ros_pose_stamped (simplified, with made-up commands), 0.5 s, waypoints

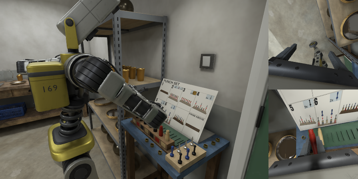R 468 32 97, 66 1 -75, -1 -100 -2, 20. L 120 471 144, 0 0 -100, 78 -63 0, 110. Base. Camera -79 -628 482, 54 80 -28, 83 -56 -2
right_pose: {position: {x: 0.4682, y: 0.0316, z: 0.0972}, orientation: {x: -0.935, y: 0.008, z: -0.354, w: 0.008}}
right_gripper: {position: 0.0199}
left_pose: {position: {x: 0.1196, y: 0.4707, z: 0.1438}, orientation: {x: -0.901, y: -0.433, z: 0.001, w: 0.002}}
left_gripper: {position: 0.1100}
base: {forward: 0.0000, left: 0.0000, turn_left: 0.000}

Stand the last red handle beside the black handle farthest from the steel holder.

right_pose: {position: {x: 0.4211, y: 0.0153, z: 0.1148}, orientation: {x: -0.784, y: -0.010, z: -0.621, w: 0.017}}
right_gripper: {position: 0.0000}
base: {forward: -0.0001, left: 0.0000, turn_left: 0.000}
